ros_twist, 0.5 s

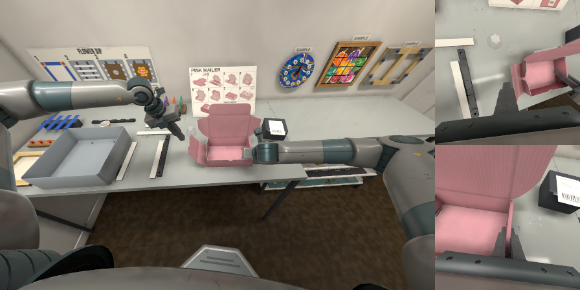R 618 -105 821, 61 8 -79, 13 -99 0, 9. L 582 224 938, 18 -29 -94, 13 -94 31, 0. Base. Camera 134 9 1411, 66 7 -75, 11 -99 0

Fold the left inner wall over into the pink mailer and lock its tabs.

right_twist: {linear: {x: 0.000, y: 0.000, z: 0.000}, angular: {x: 0.00, y: 0.00, z: 0.00}}
right_gripper: {position: 0.007}
left_twist: {linear: {x: -0.002, y: 0.019, z: -0.090}, angular: {x: -0.19, y: -0.12, z: 0.04}}
left_gripper: {position: 0.046}
cmd_vel: {linear: {x: 0.000, y: 0.000}, angular: {z: 0.000}}
